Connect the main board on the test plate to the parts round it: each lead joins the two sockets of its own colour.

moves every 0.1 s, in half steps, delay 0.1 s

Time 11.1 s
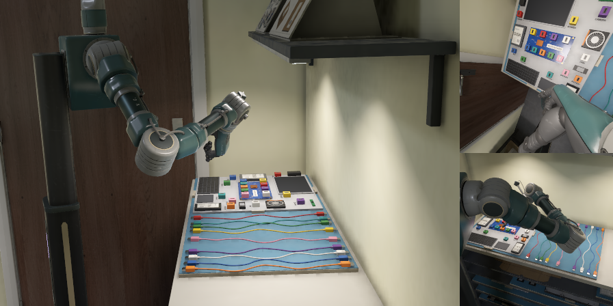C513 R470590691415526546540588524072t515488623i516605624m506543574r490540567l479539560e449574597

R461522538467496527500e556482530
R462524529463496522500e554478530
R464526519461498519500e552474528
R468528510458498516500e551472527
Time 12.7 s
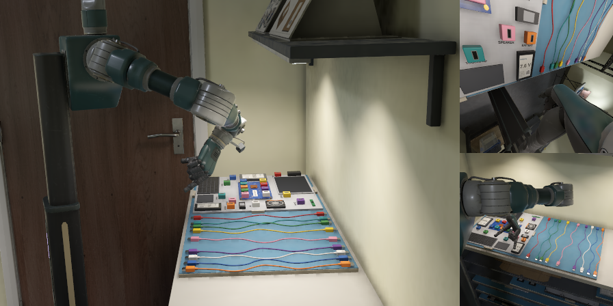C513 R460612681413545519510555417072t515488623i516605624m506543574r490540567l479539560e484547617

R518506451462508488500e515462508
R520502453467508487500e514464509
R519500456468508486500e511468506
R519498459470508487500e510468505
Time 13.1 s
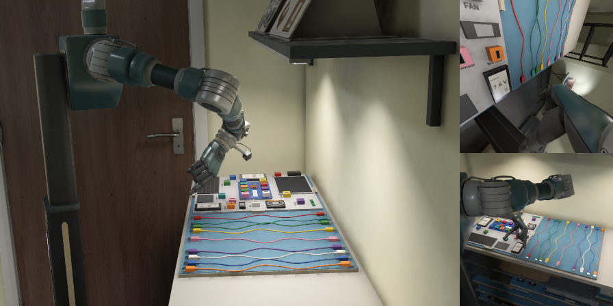C513 R464614670418556511508530405072t515488623i516605624m506543574r490540567l479539560e488539619

R516498461474508489500e508472506
R516496464477506489500e505476503
R514496468478506490500e504480502
R511496474482506492500e503484500
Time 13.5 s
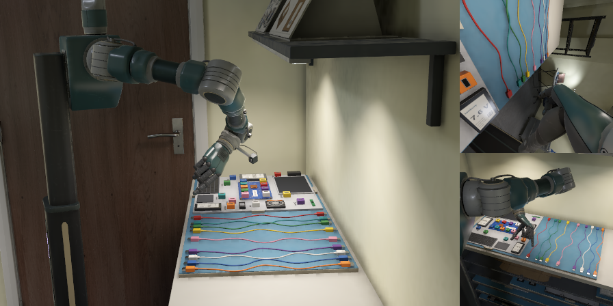C513 R469614661423564504504512401072t515488623i516605624m506543574r490540567l479539560e489533620

R508496479486504494500e503484500
R507496483489502494500e503488503
R503496489492502497500e501494501
R500498494e501494501
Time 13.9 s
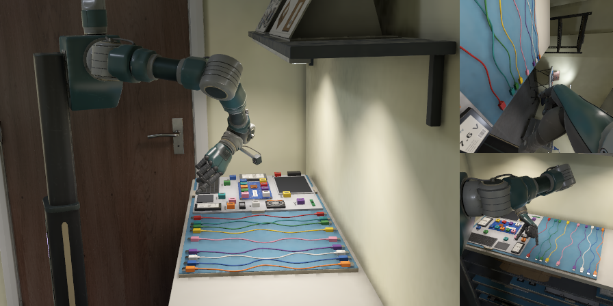C513 R471614657426568500502502400072t515488623i516605624m506543574r490540567l479539560e490530620

Re500498500
hold
hold
R497498500499500499500
R497502500t500503501i500498501
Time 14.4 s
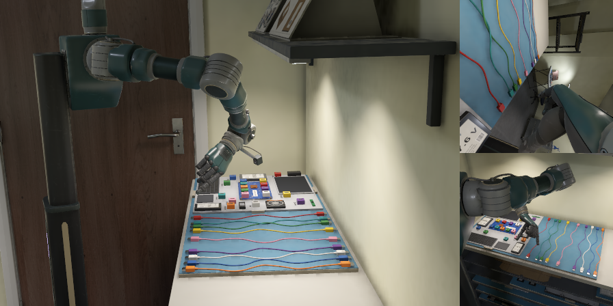C513 R471614656426568500501501400072t515488623i516605624m506543574r490540567l479539560e490530620

R496516501t500508501i500492501
R494532503t500511501i500489501
R496544501t500512501i500488501
R499548501t500512500i500487500
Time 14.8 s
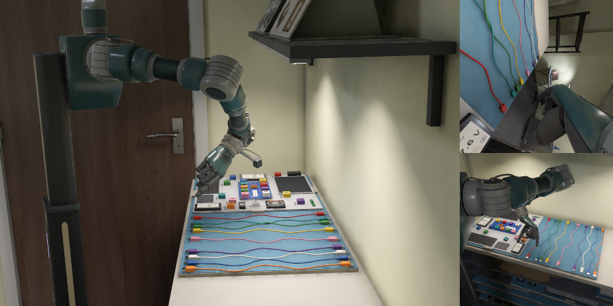C513 R471617656426568499501500400060t515495624i516597625m506543574r490540567l479539560e490532621

R497540500500500497500t500512500i500487500
R496528501t500511500i500488500
R496514501t500512500i500488500
Rt500510500i500488500
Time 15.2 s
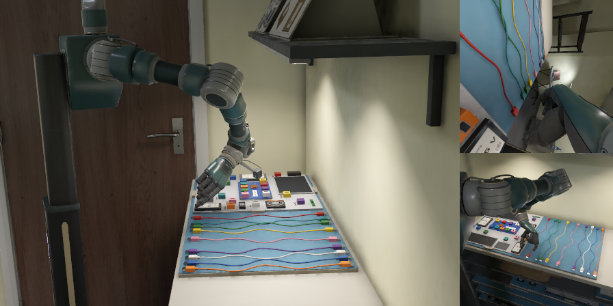C513 R471625656427568499501500400038t515510625i516582625m506543574r490540567l479539560e490536624

Rt500509500i500488500
R499498501t500509500i500495500
Rt500505500i499498500
Rt500503499i500495499r500500499l500500499
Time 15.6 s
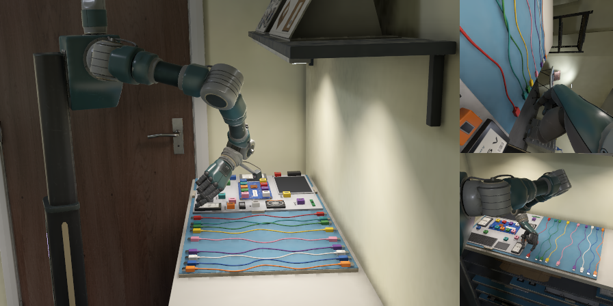C513 R471626656427569500501500400020t515521625i516569626m506543574r490540567l479539560e490537624

R497498503t500501500i500498500
Rt500502500
Rt500506499i500496499m500501499r500500499l500500499
R496498501t500501500i499500500m500501500r499500500l500500501
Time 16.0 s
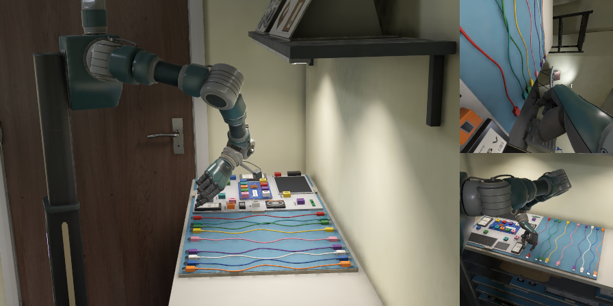C513 R471626656427569500501500400015t515524624i516567625m506543574r490540566l479539559e490537624

Rt500504499i500496499l500501500
Rt500499501i500502501m500500501r500500501l500500501
R499506501i500501500
R499516499499502501500
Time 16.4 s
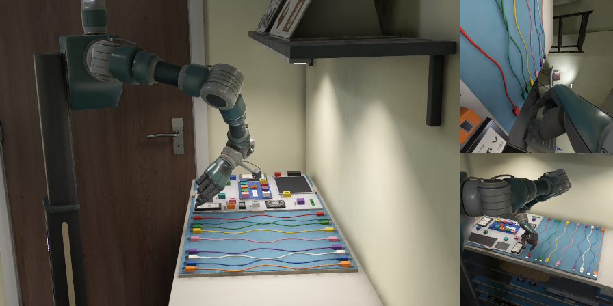C513 R471626656427569500501500400011t515528624i516565625m506544574r490540566l478539559e490537624

R499530499500502503500
R500538497500502503500
R499540499500502503500
R499532499
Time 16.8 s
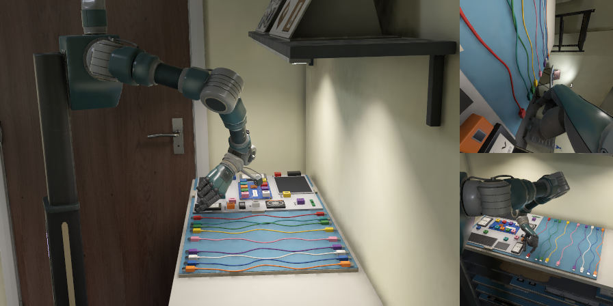C513 R471631656426567500500500400013t515527625i516566625m506544574r490540566l478539560e490540626

R499524501
R499514501
R497508503
hold
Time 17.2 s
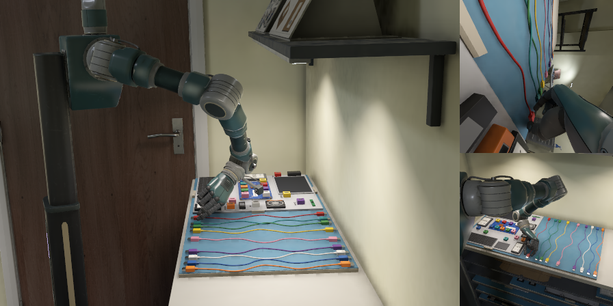C513 R471637656425566501499500400013t515527625i516566625m506544574r490540566l478539560e490544628

hold
R497500500t500504499i499499500
Rt501506499i500497500
Ri500496500
Ri500496500
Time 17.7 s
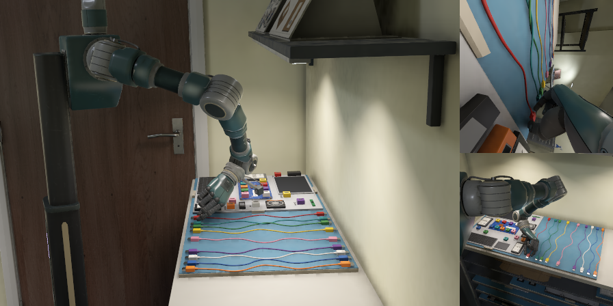C513 R471637656425567501499500400010t514529624i515566625m506544574r490540566l478539560e490544628

Rt500503500i500495500
Rt500503500i500495500
Rt500503500i500495500
Rt500499500i500497499
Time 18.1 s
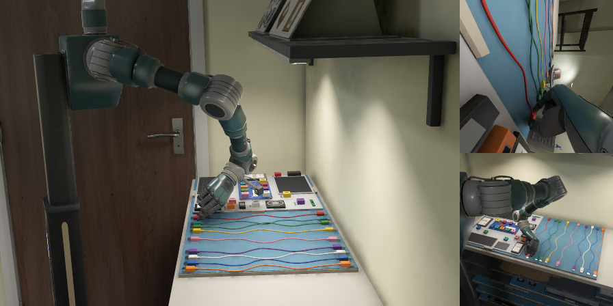C513 R471637656425567501499500400005t515533624i515562626m506544574r490540566l478539560e490544628

Rt501504499i501494498r500500499l501500499
Rt501508498i502490497m500500497r500500497l501500497
Rt501512496i502488496
Rm500500497r500500497l501500497
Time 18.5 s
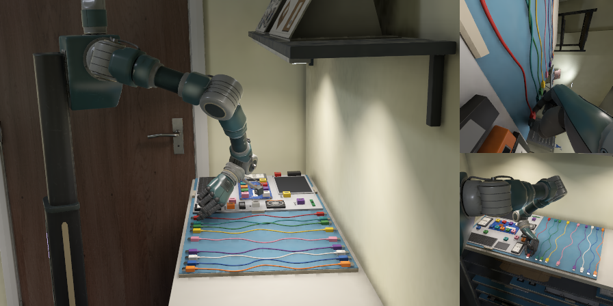C513 R471637656425567501499500400004t515533624i515561625m506544574r490540565l479539559e490544628

Ri502488496m500500497r500500497l501500497
Rt501510497m500500497r500500497
Rm500500497r500500497l500500498
Rm500500497r500500497l500500498
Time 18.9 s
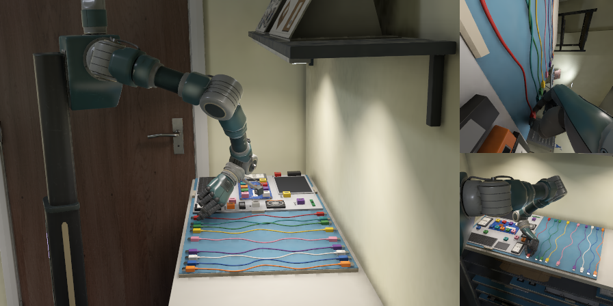C513 R471637656425567501499500400003t515534624i516560625m506544570r490540562l479539555e490544628

hold
R498498504t501512496i502486495m500500497r500501498l500501498
R506484513500498497500t502515495i503483494m500500497e508490512
R513468523500494494500t502513496i503486495r499501498
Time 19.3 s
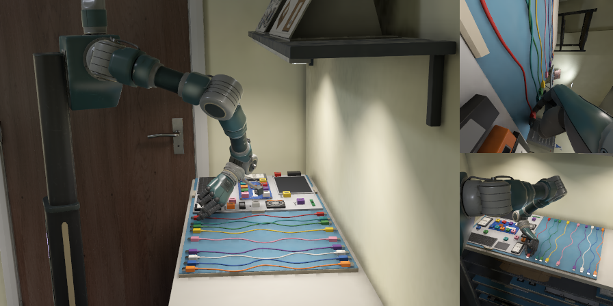C513 R471637656425567501499500400003t515534624i516560625m506544567r491540558l479539553e490544629

R521458535499484487500t501508498i501491497m500501497r499501498l500501499
R523454541500474482500t501507498i501493498m500501498
R526456544501470477500r500502499l500501500
R525462542503470476500i501493498l500501500
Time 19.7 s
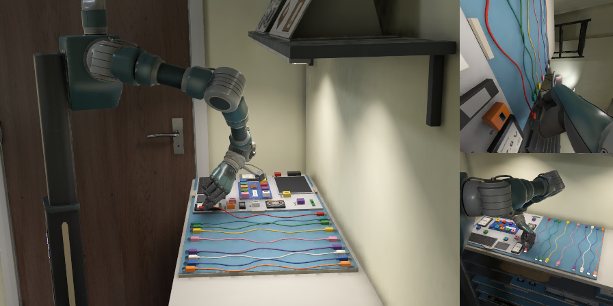C513 R476630662432573493510500400004t515534624i516560625m506545563r490541556l478541551e492539633

R523468541506470476500m500500501
R523472541506468476500
R523474541507468478500
R522476539508470479500e507472529
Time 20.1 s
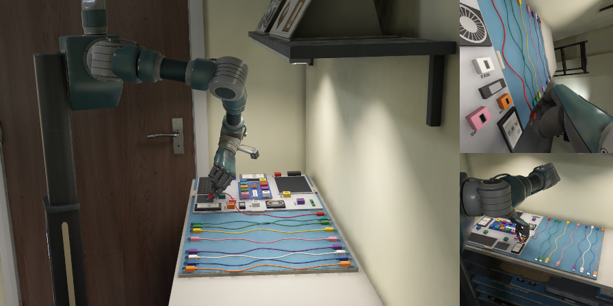C513 R482623670448584482532499405004t515534624i516560625m506545563r490543556l478542551e495532639

R521480538510470478500e506474527
R521482538510470478500e504476523
R521484538511470479500e503480519
R522486537514470480500e502480514
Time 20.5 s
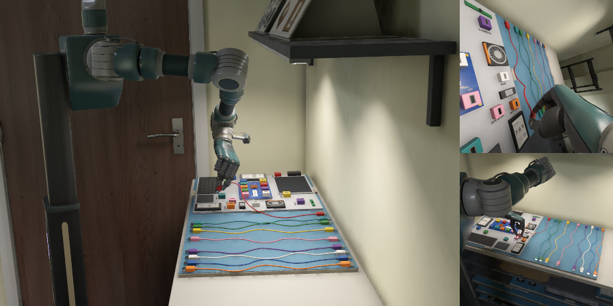C513 R488619678466592478551498414004t515534624i516560625m506545564r490543556l478542551e496527645

R522488537515470481500e502478511
R524488535515468481500e501482510
R522490534517468482500e499496499
R521492535517470482500e500506479
